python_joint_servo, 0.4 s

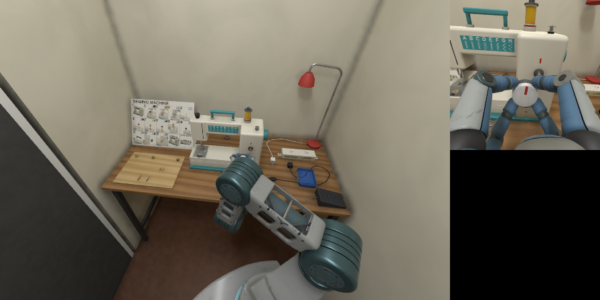R joints 85 -117 62 119 84 -27 -140, 572 -214 918, 85 -51 -11, -45 -60 -66, 37, tips 0 -28 157, 28 0 157, 0 29 157, -28 0 156. Torso joints 567. Base. Head -24 41. Camera 16 128 1547, 69 -31 -66, -41 -91 0
arm.servo_j([1.487, -2.045, 1.088, 2.084, 1.458, -0.475, -2.439])
arm.gripper.move(0.037)
arm.move_thumb(0.000, -0.028, 0.157)
arm.move_index(0.028, 0.000, 0.157)
arm.move_middle(0.000, 0.029, 0.157)
arm.move_ring(-0.028, 0.000, 0.156)
torso.move(0.567)
base.move(0.000, 0.000, 0.000)
head.move(-0.422, 0.722)

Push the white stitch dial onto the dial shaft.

arm.servo_j([1.798, -2.117, 1.246, 1.702, 1.420, -0.689, -2.757])
arm.gripper.move(0.023)
arm.move_thumb(0.000, -0.015, 0.152)
arm.move_index(0.006, 0.001, 0.147)
arm.move_middle(0.003, 0.006, 0.147)
arm.move_ring(-0.008, 0.001, 0.147)
torso.move(0.564)
head.move(-0.423, 0.722)
